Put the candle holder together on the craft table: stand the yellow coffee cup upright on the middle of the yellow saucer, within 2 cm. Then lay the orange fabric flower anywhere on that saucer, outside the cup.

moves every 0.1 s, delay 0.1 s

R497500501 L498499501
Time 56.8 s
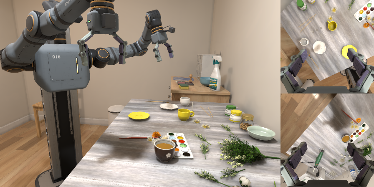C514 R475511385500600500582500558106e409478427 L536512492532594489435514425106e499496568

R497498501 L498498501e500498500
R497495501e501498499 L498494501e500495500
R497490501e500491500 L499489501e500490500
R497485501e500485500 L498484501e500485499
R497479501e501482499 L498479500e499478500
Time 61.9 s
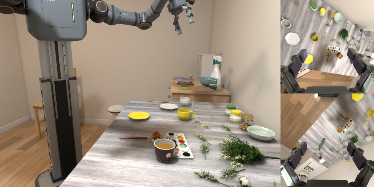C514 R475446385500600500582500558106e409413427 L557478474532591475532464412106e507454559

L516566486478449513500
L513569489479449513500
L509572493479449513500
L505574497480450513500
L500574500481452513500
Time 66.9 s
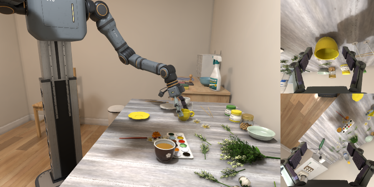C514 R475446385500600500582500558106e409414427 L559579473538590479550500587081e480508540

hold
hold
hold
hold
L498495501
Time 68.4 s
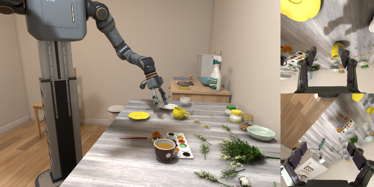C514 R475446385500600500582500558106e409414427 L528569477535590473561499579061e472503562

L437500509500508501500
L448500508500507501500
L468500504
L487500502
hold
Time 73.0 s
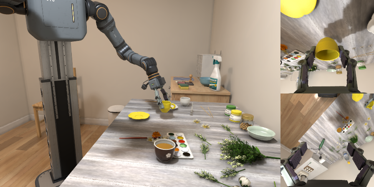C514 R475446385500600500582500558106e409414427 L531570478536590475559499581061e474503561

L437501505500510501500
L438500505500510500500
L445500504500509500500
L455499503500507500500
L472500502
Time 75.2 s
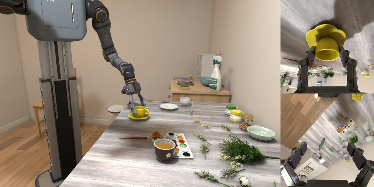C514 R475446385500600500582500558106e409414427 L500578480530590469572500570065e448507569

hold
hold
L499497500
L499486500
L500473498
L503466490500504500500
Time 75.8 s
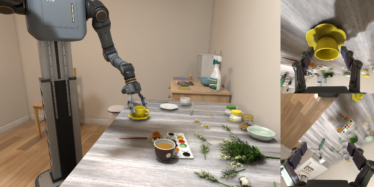C514 R475446385500600500582500558106e409414427 L500577480530590469572500570076e449506569

L507469480500508500500
L512480468500513500500
L515491459500517500500
L517498452500520500500
L517499449500522500500
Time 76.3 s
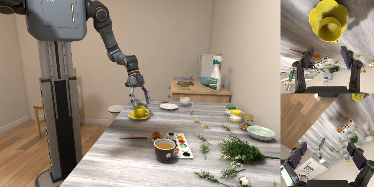C514 R475446385500600500582500558106e409414427 L504567471525590466581500559076e457508564

L517500449499522500500
L517500450499522500500
L518500450499521500500
L518500451500521499500
L515500457500518499500
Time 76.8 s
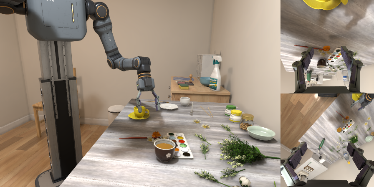C514 R475446385500600500582500558106e409414427 L512568448512590459596501529076e461517540

L512499466500515499500
L507499480
hold
hold
hold
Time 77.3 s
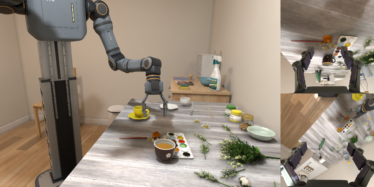C514 R475446384500600500582500558106e409414427 L518568434504591458600500510076e466517523

L499499501500500500500
L499499500
hold
L499500499500500500473
L499508496
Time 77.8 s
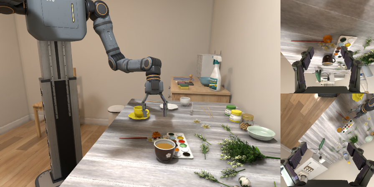C514 R475446385500600500582500558106e409414427 L518568434504590458600500510076e466517523

L500518492
L500526488
L501528487
L501525487
L501521490
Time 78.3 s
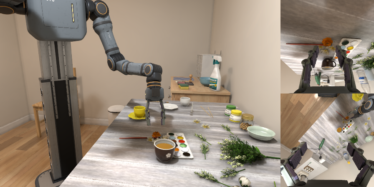C514 R475446385500600500582500558106e409414427 L518576430504590458600501509049e465517518

L500516493
L499510495
L499505497
L499501499
hold
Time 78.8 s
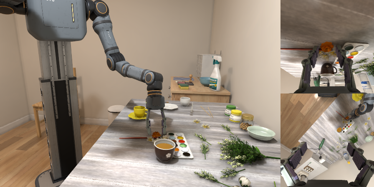C514 R475446385500600500582500558106e409414427 L519584426504590458600501510049e465516512

hold
L499499501500500499464
hold
hold
hold
hold
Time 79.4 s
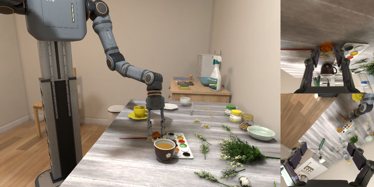C514 R475446385500600500582500558106e409414427 L519584426504590458600500510035e465516512

hold
L499496500500499500500
L498487501500495501500
L496476503501490501500
L487474515502484501500
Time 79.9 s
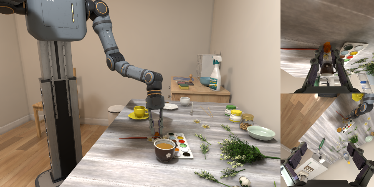C514 R475446385500600500582500558106e409414427 L519583426505590458599500511018e465516513

L477479528502480501500
L468488540502477502500
L465494544502476502495
L463499545503476503500
L463501545503477503500
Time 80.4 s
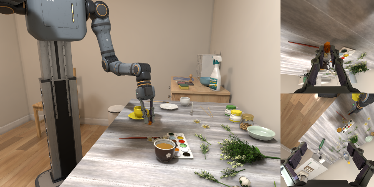C514 R475446385500600500582500558106e409414427 L510575439515592463592501540016e454520526

L463501545504477502500
L464500545503477502500
L463500546503476502500
L463500546503476502500
L466501548504476502500
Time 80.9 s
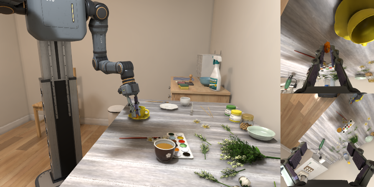C514 R475446385500600500582500558106e409414427 L494575459523594473572502570015e435519541

L472501548503477502500
L485502545503479502500
L496503539502483502500
L502502525502489501500
hold
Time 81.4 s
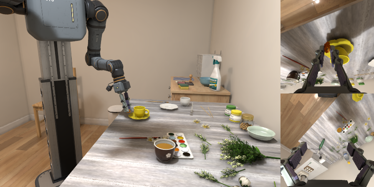C514 R474446385500600500582500558106e409414427 L485575478527595486545501589015e423513554

hold
hold
hold
L503505500
L508510500
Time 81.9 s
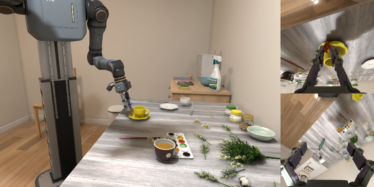C514 R474446385500600500582500558106e409414427 L485576481528595488541500591015e425513556

L510511500
L508508500
hold
hold
L499499500
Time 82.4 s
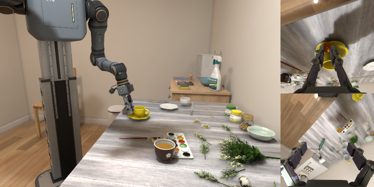C514 R475446385500600500582500558106e409414427 L489580481527595488541500591015e429514556

hold
hold
hold
hold
L499499500500500500530
hold
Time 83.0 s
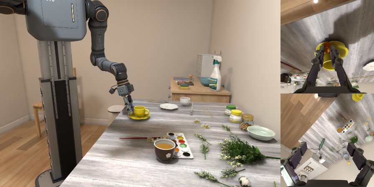C514 R475446385500600500582500558106e409414427 L489580481527595488541500591015e429514556

hold
hold
hold
hold
L497493501
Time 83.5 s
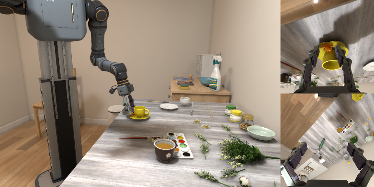C514 R475446385500600500582500558106e409414427 L489580481527595488541500591045e429514556

L494481503
L490466504
L487452506
L485448506
L486451506
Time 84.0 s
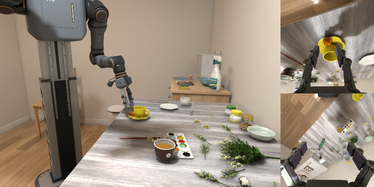C514 R475446385500600500582500558106e409414427 L485568483527595488541500591045e427512558

L490464504
L494480502
hold
L499498500
hold
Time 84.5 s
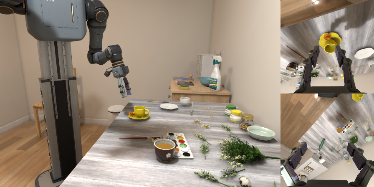C514 R474446385500600500582500558106e409414427 L482556484527595488541500591045e424511559

hold
hold
hold
hold
hold
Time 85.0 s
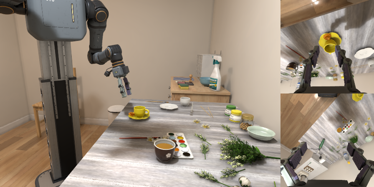C514 R475446385500600500582500558106e409414427 L482556484527595488541500591045e424511559

hold
hold
hold
